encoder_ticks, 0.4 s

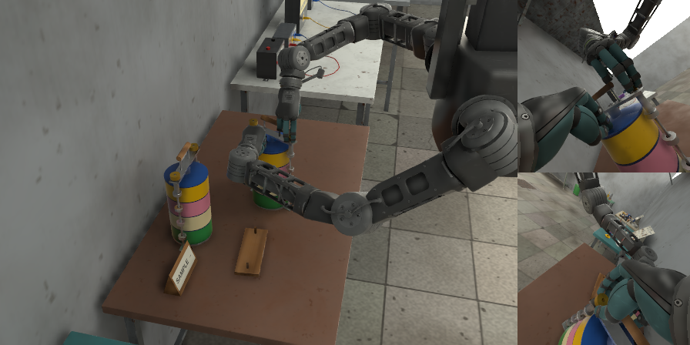R joints 74 67 -83 115 104 -56 -41, 449 -190 277, 0 -1 -100, 14 99 -1, 20, tips 15 30 124, 24 64 126, 7 65 125, -10 41 62. L joints 45 -1 -46 56 108 -59 -83, 539 -188 237, -7 -68 -73, 7 73 -68, 0, tips 15 -46 120, 24 -49 125, 6 -51 126, -10 -41 63. Torso joints 408. Base. Camera 430 1193 1125, 7 -81 -58, -100 -8 -1
2892,2808,1105,3358,3234,1406,1578,20,15,30,124,24,64,126,7,65,125,-10,41,62,2561,2038,1521,2687,3277,1378,1107,0,15,-46,120,24,-49,125,6,-51,126,-10,-41,63,408,0,0,2048

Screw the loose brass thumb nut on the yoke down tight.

2888,2867,1085,3507,2854,1483,2216,4,17,45,119,22,56,124,6,56,122,-10,42,57,2554,2038,1515,2680,3270,1379,1104,0,15,-42,122,23,-45,124,5,-45,124,-10,-41,62,407,0,0,2048
